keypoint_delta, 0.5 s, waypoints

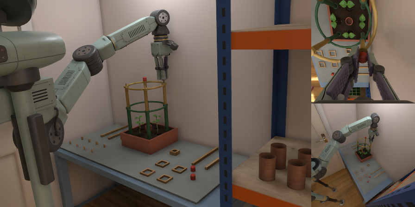R 20 215 1306, 0 100 0, 67 0 74, 16. Base. Camera 543, -2 25 97, 100 7 0

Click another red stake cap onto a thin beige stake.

R500511501511499509490500486 B500500500
